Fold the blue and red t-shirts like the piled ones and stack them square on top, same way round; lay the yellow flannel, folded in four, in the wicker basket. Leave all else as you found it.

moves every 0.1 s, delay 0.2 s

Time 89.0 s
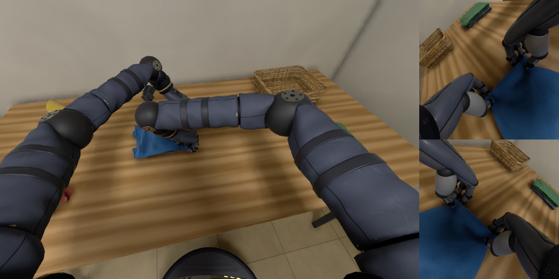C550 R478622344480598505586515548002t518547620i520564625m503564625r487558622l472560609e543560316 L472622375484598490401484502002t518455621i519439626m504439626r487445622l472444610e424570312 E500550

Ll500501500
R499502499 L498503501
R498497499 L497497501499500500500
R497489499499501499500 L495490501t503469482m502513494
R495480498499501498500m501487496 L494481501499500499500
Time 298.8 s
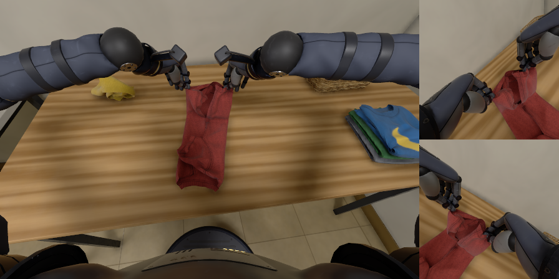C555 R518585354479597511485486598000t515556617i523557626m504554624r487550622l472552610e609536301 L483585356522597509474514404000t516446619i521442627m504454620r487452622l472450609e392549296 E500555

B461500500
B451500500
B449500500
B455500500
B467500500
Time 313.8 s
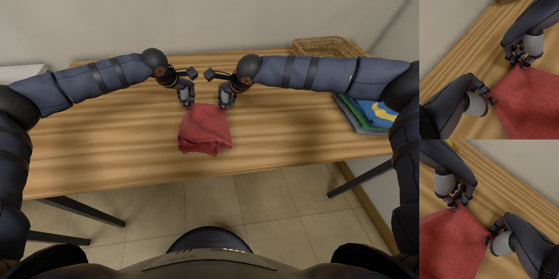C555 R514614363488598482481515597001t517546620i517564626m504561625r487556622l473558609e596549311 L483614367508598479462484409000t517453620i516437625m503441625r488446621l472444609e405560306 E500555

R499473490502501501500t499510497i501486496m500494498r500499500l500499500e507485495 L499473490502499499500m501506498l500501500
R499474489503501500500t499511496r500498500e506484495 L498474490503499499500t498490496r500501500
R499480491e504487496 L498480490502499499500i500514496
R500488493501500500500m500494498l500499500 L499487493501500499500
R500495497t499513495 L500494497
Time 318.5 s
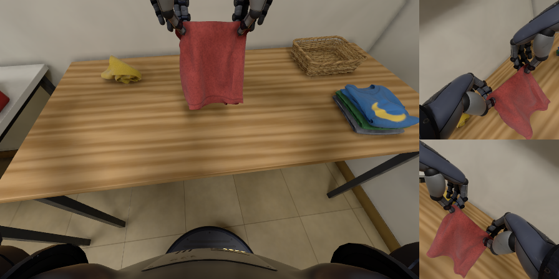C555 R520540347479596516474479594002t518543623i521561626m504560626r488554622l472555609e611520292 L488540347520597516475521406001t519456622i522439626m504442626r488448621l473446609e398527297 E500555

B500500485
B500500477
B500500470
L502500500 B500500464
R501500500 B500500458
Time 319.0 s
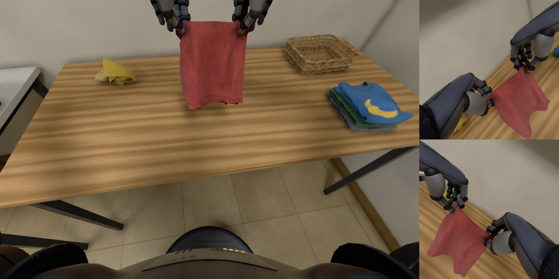C555 R520540347479596516474479594002t518543623i521561626m504560626r488554622l472555609e612520292 L488540347521596516475521406001t519456622i522439626m504442626r488448621l473446609e398528297 E500555

B500500452
B500500447
R501499499 B500500441
Ri499487496 B500500436
R501499499t500514494 L501499499 B500500431
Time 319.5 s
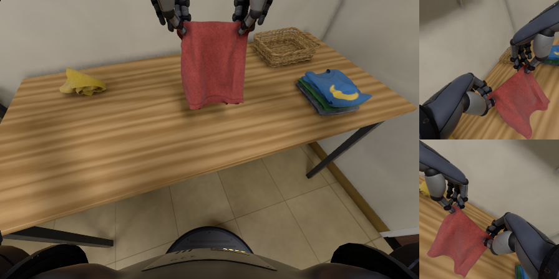C555 R520540347479596516474479594002t518543623i521561626m504560626r488554622l472555609e612520292 L488540347520597516475521406000t520456622i522439626m504442626r488448621l473446609e398527297 E500555

R501500499500501500500 B500500428
Rm500493497 B500500424
B500500421
B500500418
R501499500r500499499 B500500417
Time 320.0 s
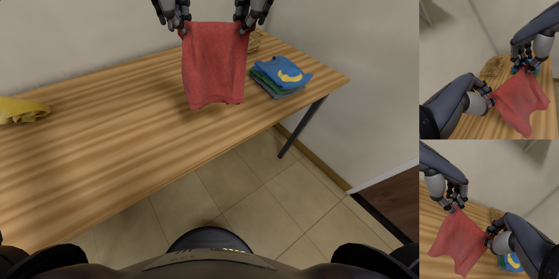C555 R520540347479596516475479594002t517543623i521561626m504560626r488554622l472555609e612520292 L488540347520597516475521406000t520456622i522439626m504442626r488448621l473446609e398527297 E500555

B500500415
B500500414
R500500499 B500500414
B500500415
L500500500 B500500416
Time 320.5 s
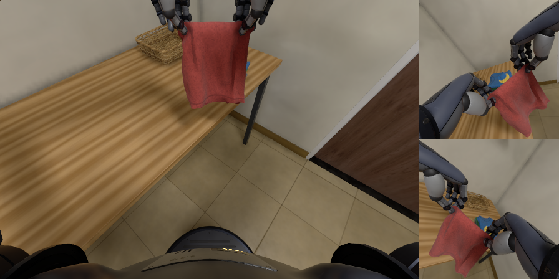C555 R520540347479596516475479594002t516543623i521561626m504560626r488554621l472555609e612520292 L488540347520597516475521406000t520456622i522439626m504442625r488448621l473446609e398527297 E500555

B500500418
B500500420
B500500423
B500500427
B500500431
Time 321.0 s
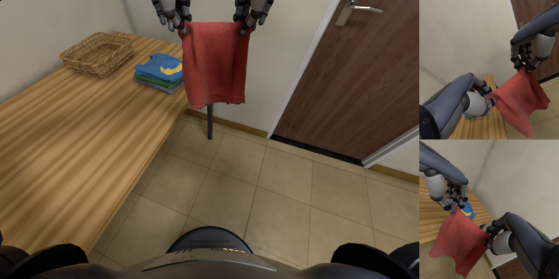C555 R520540347479596516475479594002t516543623i521561626m504560626r488554621l472555609e612520292 L488540347520597516475521406000t521456622i522439626m504443625r488448621l473446609e398527297 E500555

L499499499 B500500435
B500500439
B500500445
B500500451
R499500500 B500500457
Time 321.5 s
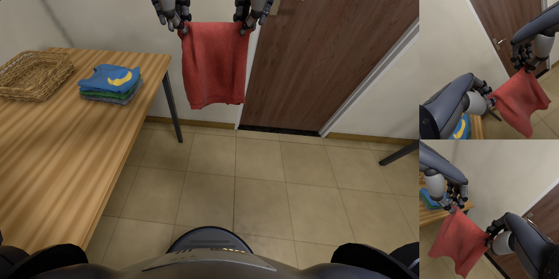C555 R520540347479596516475479594002t516543623i521561626m504560626r488554621l472555609e612520292 L488540347520597516475521406000t521456622i522439626m504443625r488448621l473446609e398527297 E500555

L498500500 B500500463
B500500470
R499499500 B500500477
B500500484
R499499500500499500500 B500500490
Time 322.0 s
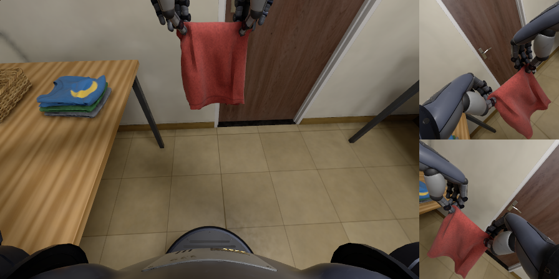C555 R520540347479596516475479594002t515543623i521561626m504560626r488554621l472555609e611520292 L488540347520597516475521406000t521456622i522439626m504443625r488448621l473446609e398527297 E500555

R499500500 B501500496
B507500500
L499500500 B516500501
R500501502 B526500501
Lt497486494i499514495 B535500501
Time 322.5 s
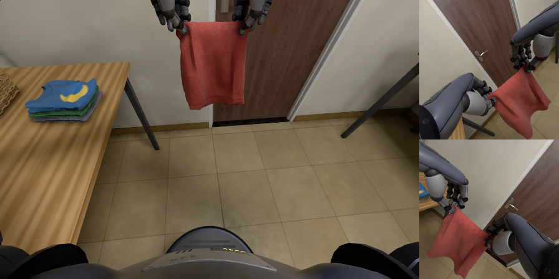C555 R520540348479596516474478594002t515543623i521561626m504560626r488554621l472555609e611520293 L488540348520596517475522406000t521456622i522439626m504443625r488448621l473446609e398528298 E500555

Lt497487495 B543500501
B550500501
B556500501
B562500501
B566500500
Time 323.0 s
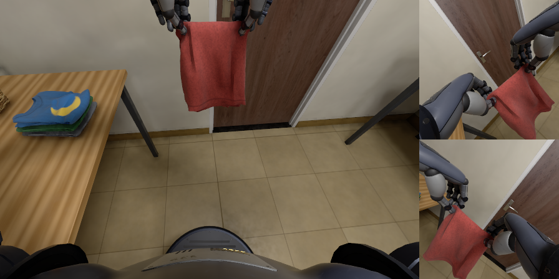C555 R520540347479596516474478594002t515543623i521561626m504560626r488554621l472555609e611520293 L488540347520596517475522406000t521456622i522439626m504443625r488448621l473446609e398528297 E500555

B568500500
B570500501
B570500501
B569500501
B566500501
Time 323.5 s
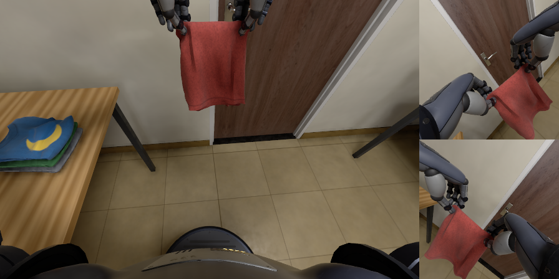C555 R520540347479596516474479594002t515543623i521561626m504560626r488554621l472555609e611520292 L488540347520597516475521406000t521456623i522439626m504443625r488448621l473446609e398528297 E500555

B562500501
B556500500
B550500500
B543500500
B535500500
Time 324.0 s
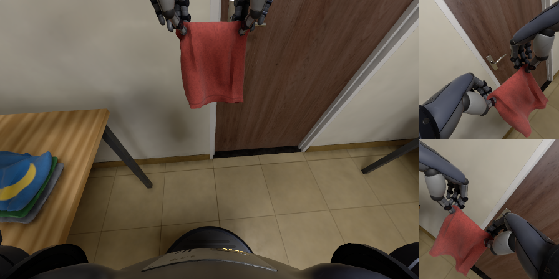C555 R520540347479597516474479594002t515543623i521561626m504560626r488554621l472555609e612520292 L488540347520597516475521405000t521456623i522439626m504443625r488448621l473446609e398527296 E500555

B526500500
B517500501
hold
B502500503
B501500509
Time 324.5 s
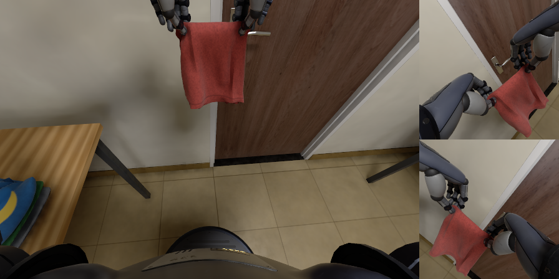C555 R520540347479597516474479594002t515543623i521561626m504560626r488554621l472555609e611520292 L488540347520597516475521405000t521456623i522439626m504443625r488448621l473446609e398527296 E500555

B502500518
B502500527
R498500501 L498500501 B503500534
B504500541
R499499499 L498499499 B505500548
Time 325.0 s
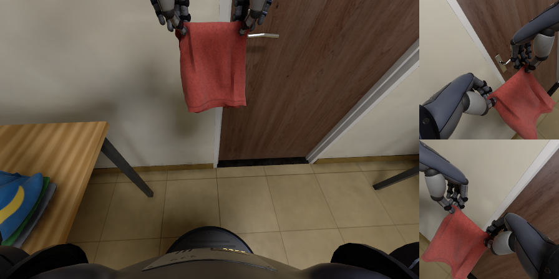C555 R520540347479596516474479594002t515543623i521561626m504560626r488554621l472555609e611520292 L488540347520597516475521406000t521456623i522439626m504443625r488448621l473446609e398528297 E500555

B505500554
B506500560
R499500500 B507500565
B507500570
B508501574
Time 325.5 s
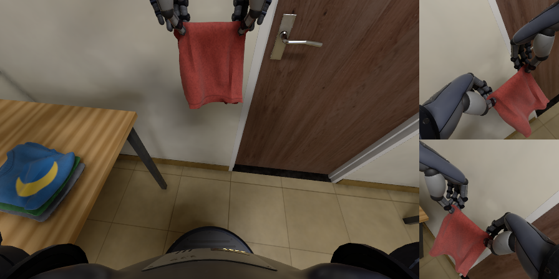C555 R520540347479596516474479594002t516543623i521561626m504560626r488554621l472555609e611520293 L487540347520597516475521406000t521456623i522439626m504443625r488448621l473446609e398528297 E500555

R499500499 L499500499 B508501578
B508501581
L499500499500499500500 B508501583
L499499499 B509501584
B509501584
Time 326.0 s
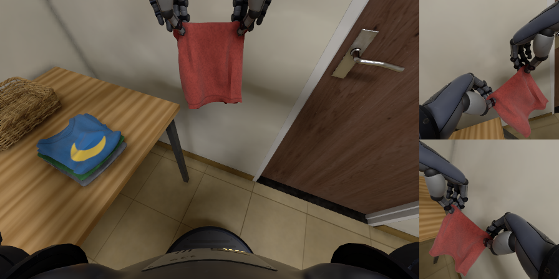C555 R519540347479596516474479594002t516543623i521561626m504560625r488553621l472555609e611520293 L487540347520597516475521406001t520456623i522439626m504443625r488448621l473446609e397528296 E500555

B509501584
B508501584
B508501582
B508501579
B508501576
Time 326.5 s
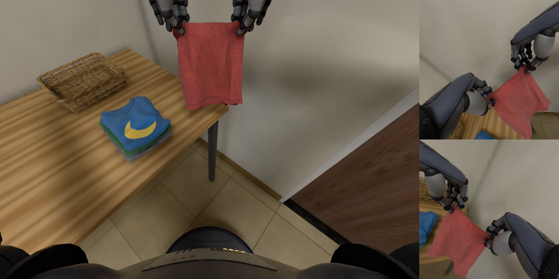C555 R519540347479596516474479594002t517543623i521561626m504559625r488553621l472555609e611520292 L487540347520597516476521405001t520457623i522439626m504442625r488448621l473446609e398528296 E500555

B507501572
B507501567
B507501562
L501499499 B506500557
B505500551
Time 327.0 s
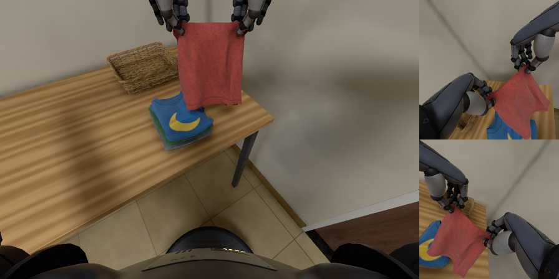C555 R519540347479597516474479594002t518543623i521561626m504559625r488553621l472555609e611520293 L487540347520597516476521405001t519457623i522439626m504442625r488448621l473446609e398528296 E500555

R502499499 B504500544
B504500537
B503500530
R501500500 L501500500 B502500523
B501500515
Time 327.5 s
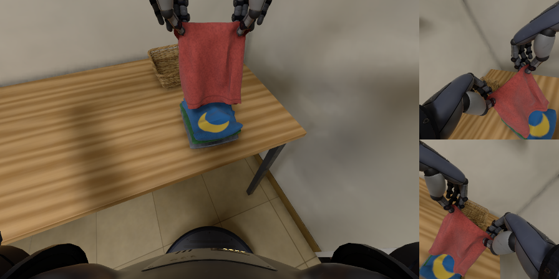C555 R520540347479596516474479594002t518543623i521561626m504559625r488553621l472555609e611520293 L487540347520596517476521405001t519457623i522439626m504442625r488448621l473446609e398527297 E500555

R502500499 L502500499500501500500 B501500507
hold
R501500500
hold
L499499500
